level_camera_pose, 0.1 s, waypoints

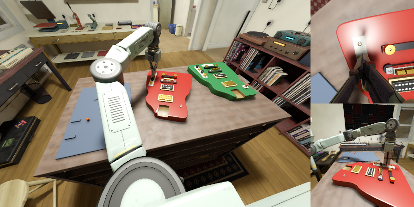R -12 384 636, 0 100 2, 94 1 -34, 0. Base. Head -14 48. Camera 467, 0 74 67, 100 0 0
R497596409500600502594501466000 B500500500 E500500

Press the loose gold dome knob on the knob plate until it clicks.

R497600409500600500594500466000 E504500
